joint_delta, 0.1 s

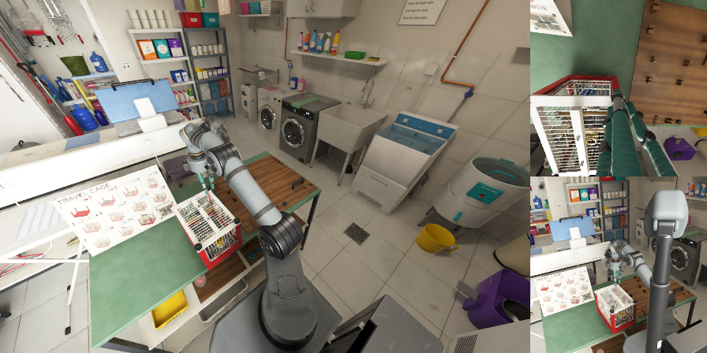R joints 33 -37 56 45 -29 95 -73, 683 -49 212, 0 0 -100, 75 -67 0, 31. Torso joints 846. Base. Camera 6 116 848, 59 -47 -66, -62 -78 0

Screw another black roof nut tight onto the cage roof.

R500500500500500500499469
